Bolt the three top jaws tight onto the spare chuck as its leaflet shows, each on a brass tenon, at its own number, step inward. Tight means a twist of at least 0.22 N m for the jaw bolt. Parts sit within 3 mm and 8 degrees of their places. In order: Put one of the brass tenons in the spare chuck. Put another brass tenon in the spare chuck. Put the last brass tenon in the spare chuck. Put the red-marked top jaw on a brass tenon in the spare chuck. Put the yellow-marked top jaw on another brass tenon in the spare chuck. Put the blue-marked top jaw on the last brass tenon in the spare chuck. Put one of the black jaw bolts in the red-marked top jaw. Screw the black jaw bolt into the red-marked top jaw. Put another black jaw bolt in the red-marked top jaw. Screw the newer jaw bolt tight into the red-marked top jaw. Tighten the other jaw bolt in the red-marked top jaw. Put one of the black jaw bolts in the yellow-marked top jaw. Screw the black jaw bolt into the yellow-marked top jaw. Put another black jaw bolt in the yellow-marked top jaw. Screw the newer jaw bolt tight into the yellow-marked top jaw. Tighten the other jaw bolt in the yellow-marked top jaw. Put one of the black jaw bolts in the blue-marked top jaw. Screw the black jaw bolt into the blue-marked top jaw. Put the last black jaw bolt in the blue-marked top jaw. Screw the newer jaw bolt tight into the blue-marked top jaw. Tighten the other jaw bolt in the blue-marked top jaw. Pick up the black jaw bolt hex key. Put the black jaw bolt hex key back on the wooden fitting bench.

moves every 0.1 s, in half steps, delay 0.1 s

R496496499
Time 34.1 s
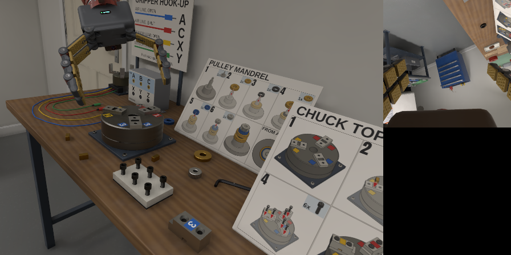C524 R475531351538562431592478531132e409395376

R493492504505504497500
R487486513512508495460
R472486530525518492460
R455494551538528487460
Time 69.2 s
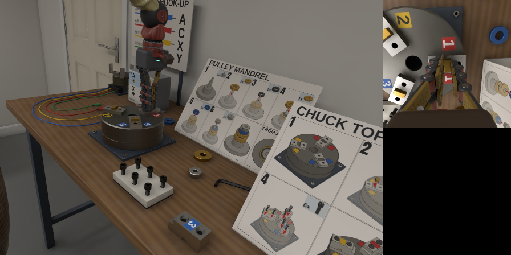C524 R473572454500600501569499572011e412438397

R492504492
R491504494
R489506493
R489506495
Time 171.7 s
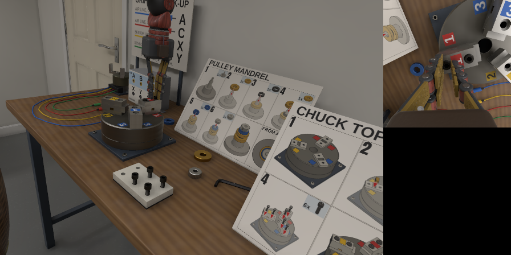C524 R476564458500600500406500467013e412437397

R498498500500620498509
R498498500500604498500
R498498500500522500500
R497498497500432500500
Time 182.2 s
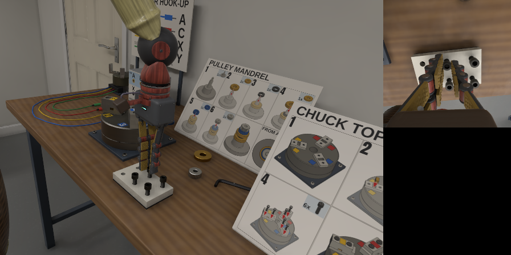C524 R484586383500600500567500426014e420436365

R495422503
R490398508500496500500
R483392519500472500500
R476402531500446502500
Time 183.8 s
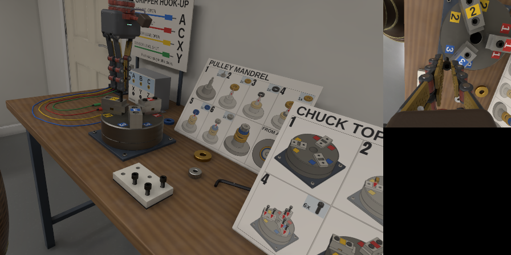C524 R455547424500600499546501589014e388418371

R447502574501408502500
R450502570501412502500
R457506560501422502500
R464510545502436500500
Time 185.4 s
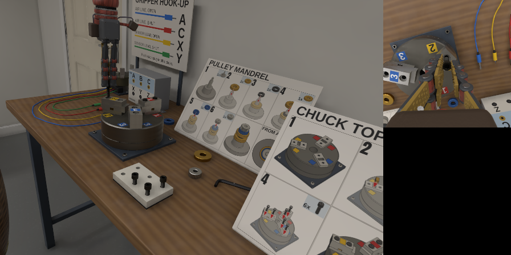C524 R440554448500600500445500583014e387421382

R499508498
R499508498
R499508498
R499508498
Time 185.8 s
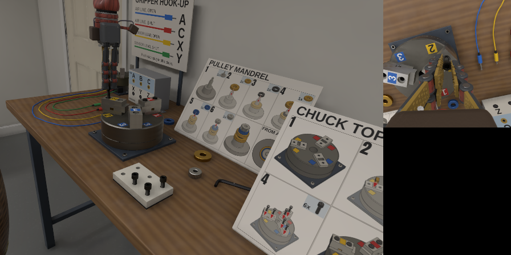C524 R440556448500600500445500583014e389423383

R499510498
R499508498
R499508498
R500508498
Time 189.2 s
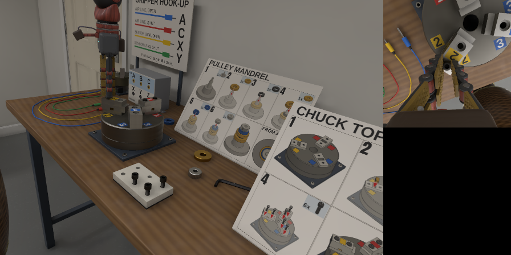C524 R440563447500600500529500404013e391425386

R499498498500618500500
R498498500500618498500
R498496500499616498500
R498496500500616500500
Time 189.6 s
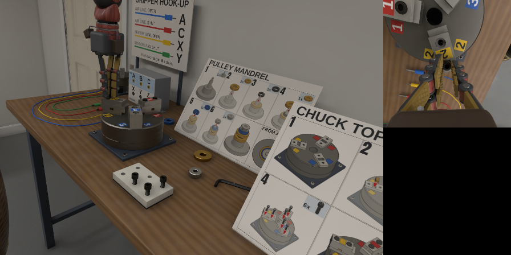C524 R440563447500600500444500417013e391425386

R498494500502618500500
R498494500500618498500
R498492500500618498500
R498492500500610500500
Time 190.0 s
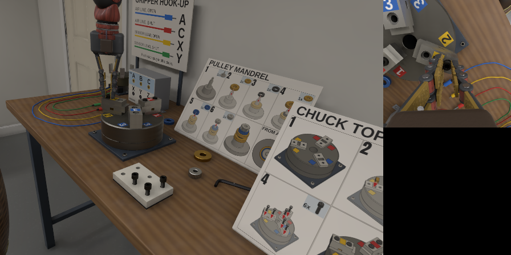C524 R440563447500600500400500491013e391425386

R498490500500568500500
R498490500500524498500
hold
hold
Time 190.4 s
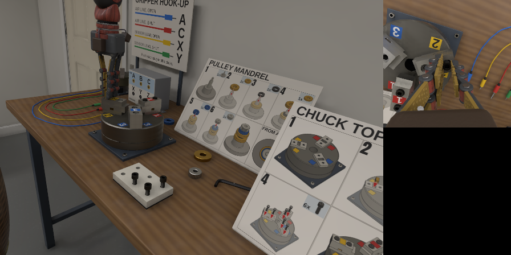C524 R440563448500600499409500542013e391425386

R498494500502496500510
R498496500502486500509
R498496500500446500500
R498496500500406500500
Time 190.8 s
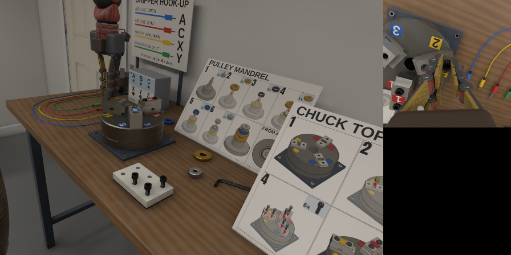C524 R440563447500600500406500533013e391425386

R498496500500386500500
R499498498500382500500
R497498495500382502500
R499498496500382502500
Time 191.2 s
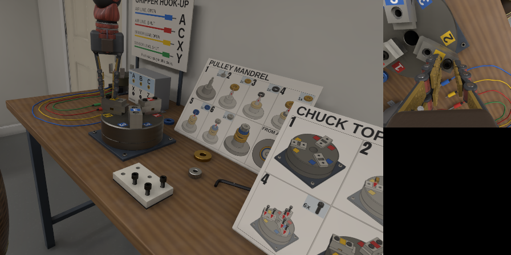C524 R440563448501600500408501462023e391425386

R499498496501384502500
R499498498502384500500
R499496498500382500500
R500496498500382500500
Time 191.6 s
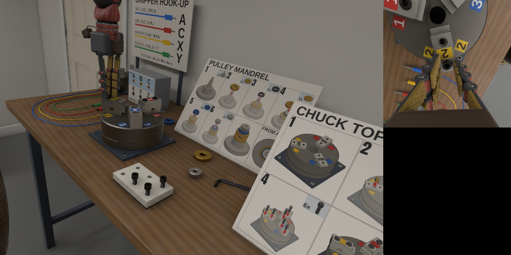C524 R440563447500600500470500404023e391425386

R500498498500382500500
R500498498500384500500
R499496498500384500500
R499496498500382500500
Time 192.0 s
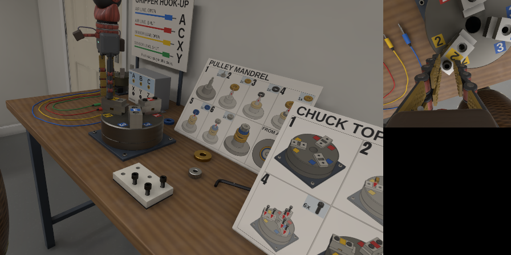C524 R440563447500600500564500423023e391425386

R498498500500382500500
R500498500500382500500
R500496500500384500500
R499496498500384502500
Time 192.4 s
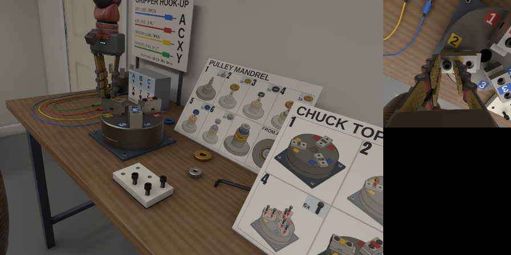C524 R440563448500600500600500501023e391425386

R499498498500382502500
R499498498500382500500
R498498500502384500500
R498496500502384500500
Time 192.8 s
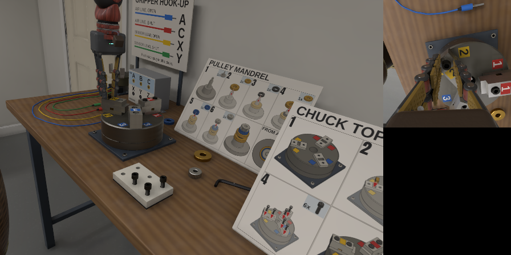C524 R440563448500600500571500570023e391425386

R499496498500382500500
R499496498500382500477
R498498500500382500500
R498498500502392500500
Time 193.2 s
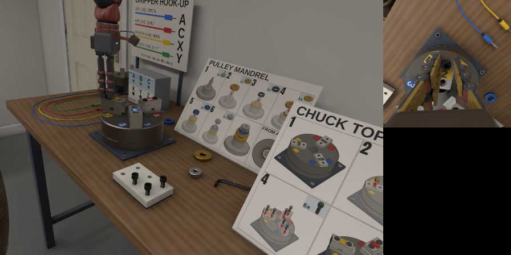C524 R440563448500600500491500600023e391425386

R499498498502432500500
R499496496500476500500
hold
R498496500500500500500
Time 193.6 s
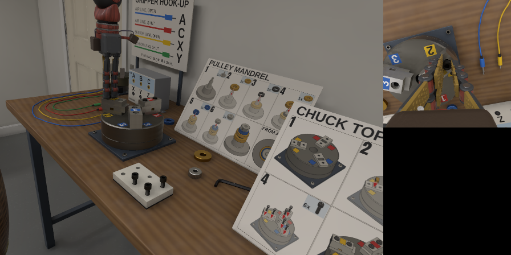C524 R440563448500600500442500582014e391425386

hold
hold
R498496500500550500500
R498496500500600500500
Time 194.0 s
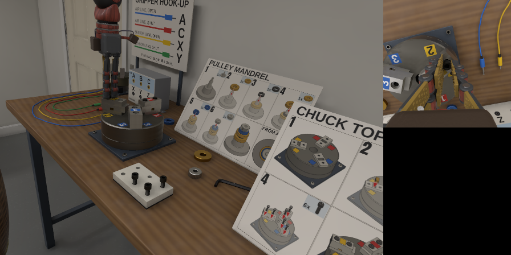C524 R440563448500600500454500589014e391425386

R498496500500618500500
R498496500500618500500
R498496500500620498500
R498496500500620500500
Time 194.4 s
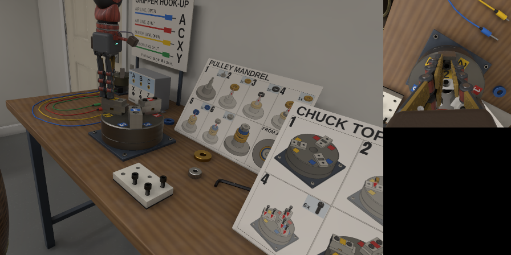C524 R440563448500600500540500592014e391425386

R498496500500620500500
R500496500500620500500
R498496500500620500500
R498496500500620500500
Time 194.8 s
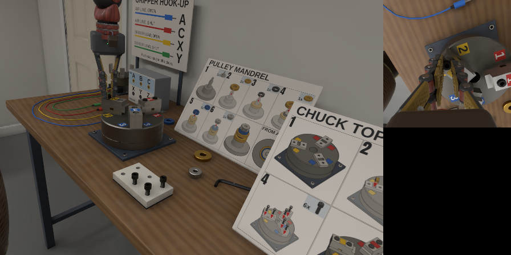C524 R440563447500600500593500537014e391425386

R499496498500620500500
R499496498500618500500
R499496498500618498500
R499496498500618498500
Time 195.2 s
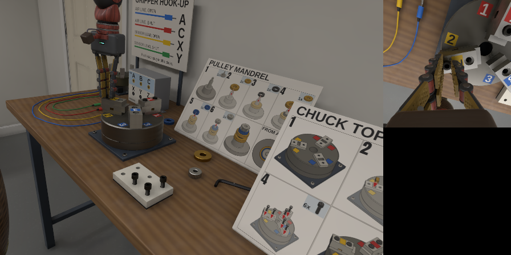C524 R440563447500600500581500442014e391425386

R499496498500618498500
R499496498500618500500
R499496498500618500500
R499496498500618500500
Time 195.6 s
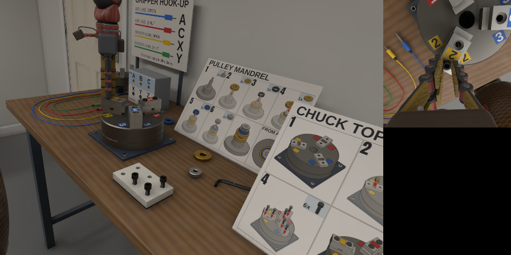C524 R440563447500600500517500402014e391425386

R499496498500618498500
R499496498500620498500
R499496498500620500500
R498496500500618500500
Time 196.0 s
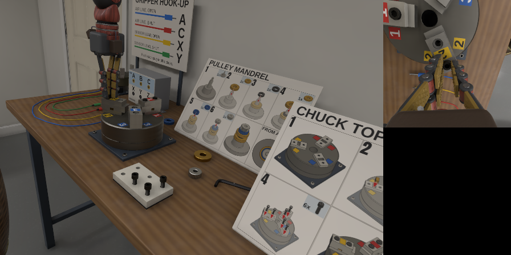C524 R440563448500600500426500433014e391425386

R498496500498618500500
R498496500499618498512
R498496500500618498500
R498496500500610498500
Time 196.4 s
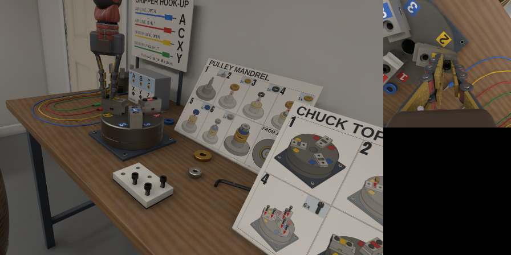C524 R440563448500600500400500504014e391425386

R498496500500570500500
hold
hold
R499496498500500500500
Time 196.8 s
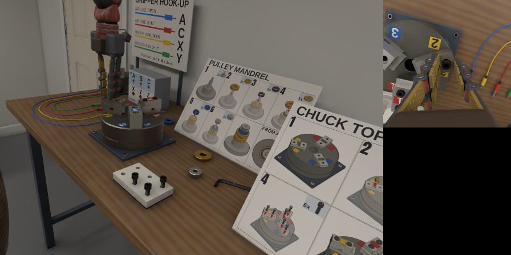C524 R440563448500600500410500544026e391425386

hold
hold
R499498498
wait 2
R499484498500488500500
R502470492500472500500
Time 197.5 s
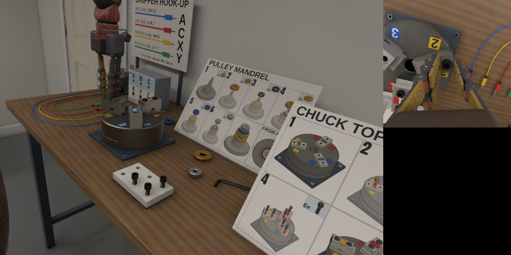C524 R440563448500600500410500543026e391425386

R513468470502450500500
R526476443502432500500
R535486424500422500500
R539496415500416500500
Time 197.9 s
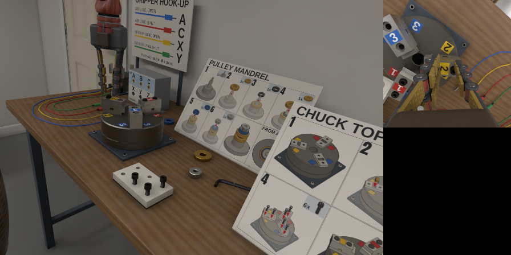C524 R444557440500600501400500503026e389422381

R542500413500412500500
R541500415498410500500
R539500415498410500500
R540502413498410500500
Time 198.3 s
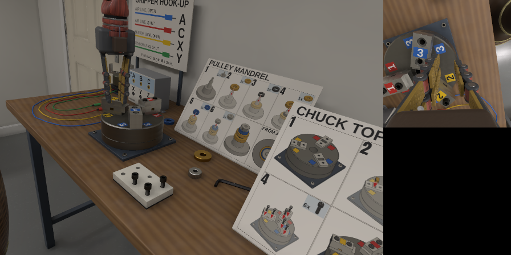C524 R453558421500600501419500442026e391421373

R540502413499410498500
R539500415499410498500
R539500415498412500500
R539500415498412500500
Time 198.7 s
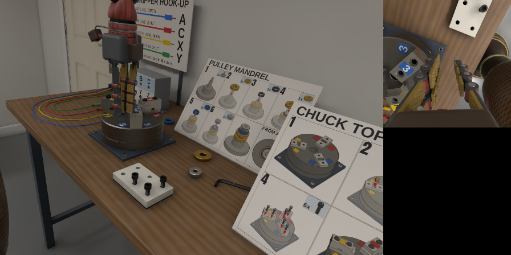C524 R463559401499600501481501402026e394420365

R539506415499410498500
R539512417499410498500
R535526422499414498500
R531538431499420498500
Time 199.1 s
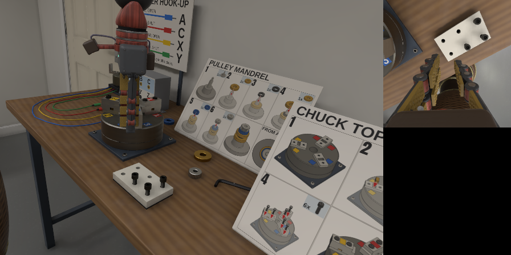C524 R471561385500600501538501407026e398421362

R522550450498446500500
R514554468498474500500
R506546483499490498500
R499532494
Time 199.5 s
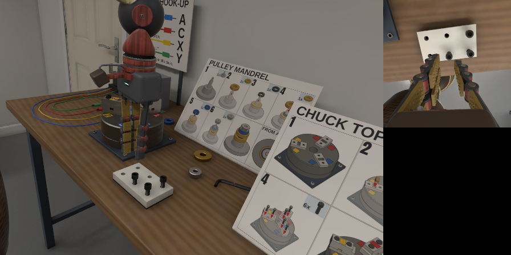C524 R477574375499600501567501426026e409427360

R497514497
R496502499
hold
hold
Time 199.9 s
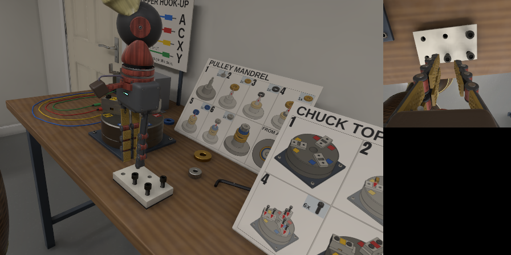C524 R476576375500600500567500426026e410428360

R500510498
R500522498
R499532498
R497534497
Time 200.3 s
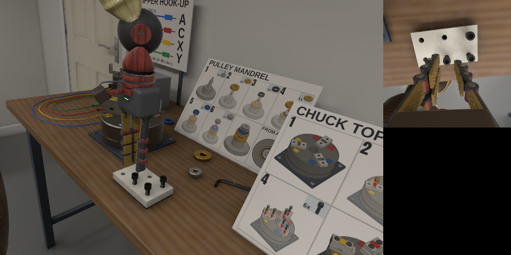C524 R477580375500600500567500426026e412429360

R497528497
R496516499500500500474
R498506500
R498502500
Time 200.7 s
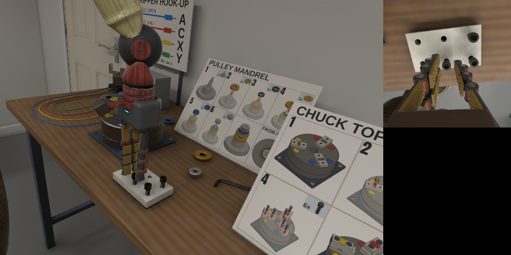C524 R477586375500600500567500426026e416432361

hold
hold
hold
hold
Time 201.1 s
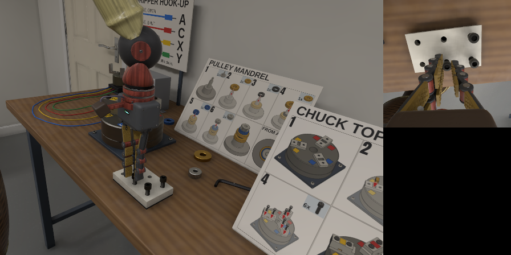C524 R477586375500600500567500426014e416433361

hold
hold
R496480499
R496458499
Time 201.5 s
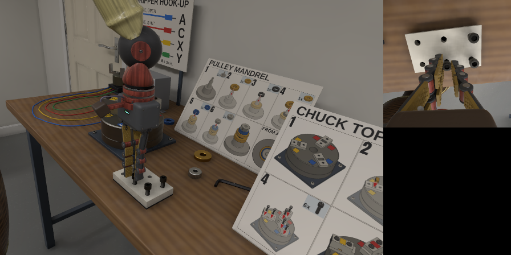C524 R477586375500600500567500426014e416433361

R497426505
R492406515500494500500
R486406532500472500500
R480418547500444502500
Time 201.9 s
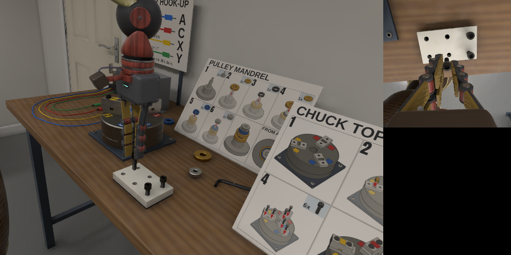C524 R475568378501600500573500432014e404424360

R476434558500424502500
R474448564500414502500
R471460567502408500500
R469468571502408500500
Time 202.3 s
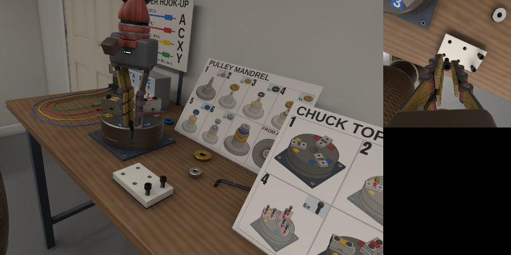C524 R471557390500600499598499478014e397421362

R468476574501408502500
R467480576501408502500
R469484577502408500500
R469486577502410500500
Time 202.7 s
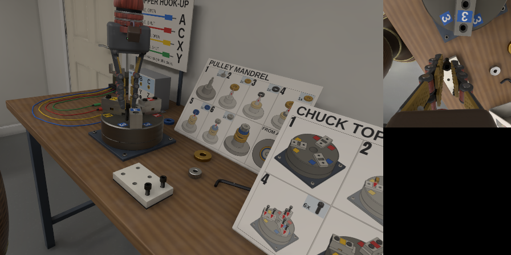C524 R463552408500600499585500553014e392419367

R467488576502410500500
R467490576502408500500
R467490576501408502500
R469492577501410502500
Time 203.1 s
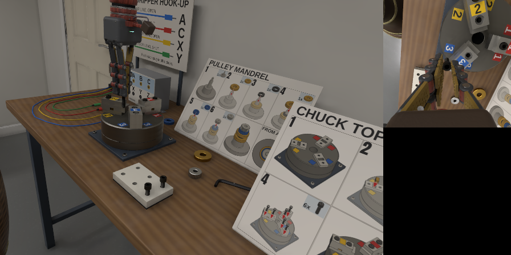C524 R457551423501600499540501592014e391419371

R470492575502412500500
R471492569502416500500
R475496560504428501500
R479502546503442503500
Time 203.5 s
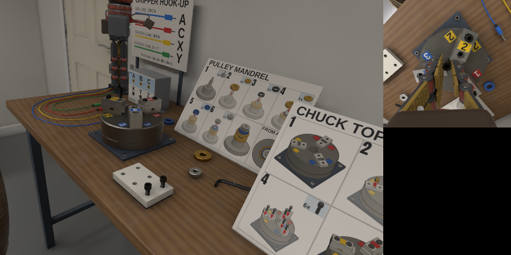C524 R450550440500600499471501596014e390421379

R487510528502458500500
R495512513502474500500
R497506503502488500500
hold
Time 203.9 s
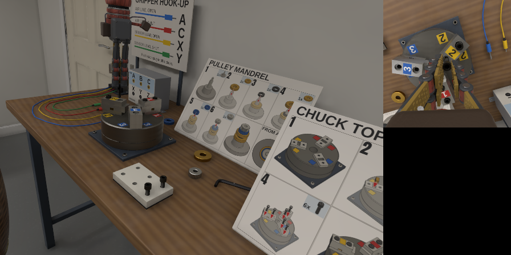C524 R449552445500600500451500587014e391422382

hold
hold
R500502498
R504504499
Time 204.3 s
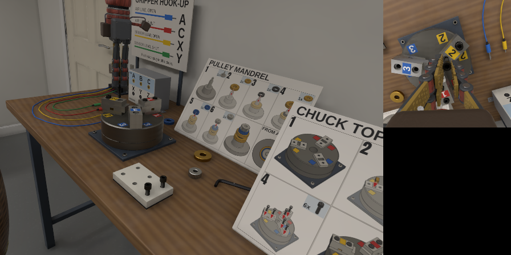C524 R449552444500600500451500587014e391422382

R506506499
R504506499
R500508498
R498508500
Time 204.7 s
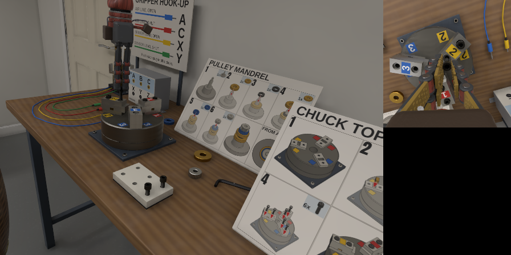C524 R450554445500600500451500587014e393423383

R496508499
R498508500
R499508498
R500508498
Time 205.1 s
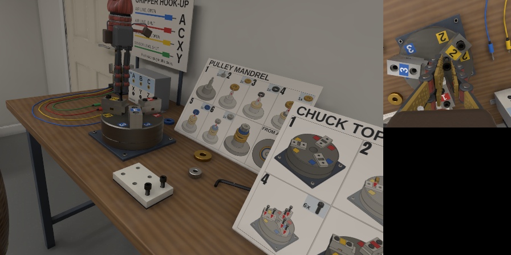C524 R450557445500600500451500587014e393424384

R500508500
R501508502
R501508502
R500508500500498498500
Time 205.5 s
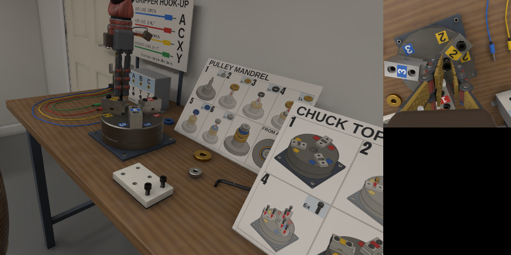C524 R450560445500600500451500587014e395425385

R499508498
R497506495
R497506495
R497508497
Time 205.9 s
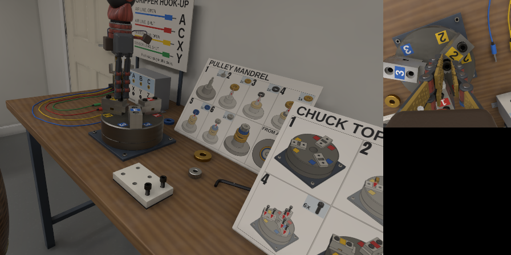C524 R450562445500600500450500587014e395425386

R499510498
R499506498
R499496498
hold
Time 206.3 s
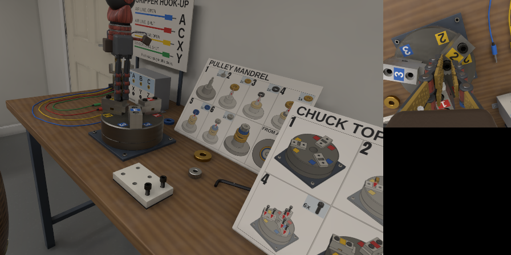C524 R450563445500600500450500587014e396426386

hold
hold
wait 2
R500496500500550500500
R500498500500600500500
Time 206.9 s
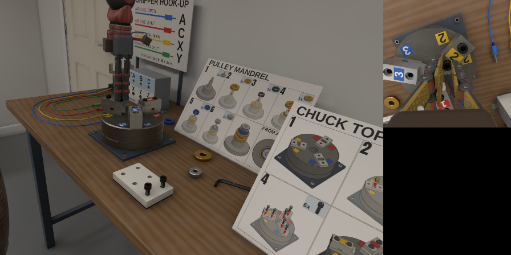C524 R450563445500600500450500587014e395426386

R500498500500616500500
R500498498499616498500
R500498498499618498500
R500498498500618500500
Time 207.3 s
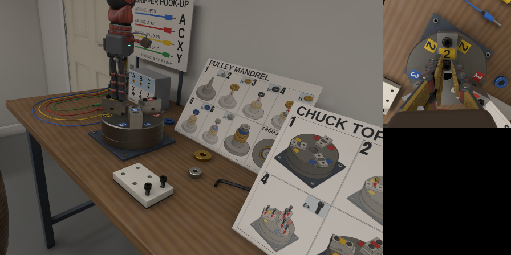C524 R450563445500600500528500596014e396426386

R500498498500618500500
R501498496500618500500
R501498496500616500500
R501498496500616500500
